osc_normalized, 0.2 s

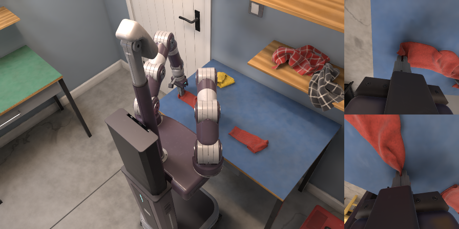R 363 84 772, 0 0 -100, 76 -65 0, 5. L 419 334 785, 1 -5 -100, 3 -100 5, 4. Base. Camera -427 -601 2066, 41 51 -76, 71 -70 -9

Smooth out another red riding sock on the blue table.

[0.002, -0.005, 0.018, 0.000, 0.000, 0.000, 1.00, 0.000, 0.000, 0.000, 0.000, 0.000, 0.000, 0.96, 0.000, 0.000, 0.000]
